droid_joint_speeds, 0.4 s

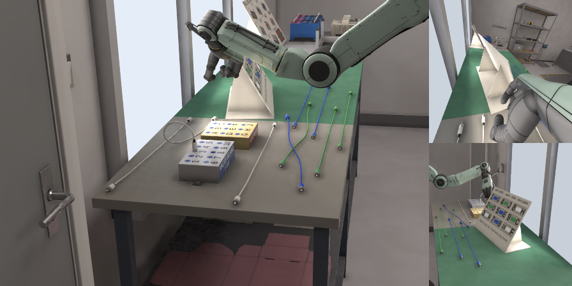R joints 9 43 71 -44 -104 106, 735 -261 161, 35 -21 -91, -53 -85 -1, 16, tips 22 32 129, 23 81 131, 8 53 89, -13 49 79. Torso joints 694. Base. Camera 274 1637 673, 23 -91 -35, -97 -23 -4

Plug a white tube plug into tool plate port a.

[0.00, 0.14, -0.31, -0.12, -0.04, 0.51, 0.86, 0.000, 0.000, 0.000, 0.000, 0.000, 0.000, 0.000, 0.000, 0.000, 0.000, 0.000, 0.000, 0.000, 0.000, 0.000, 0.000]
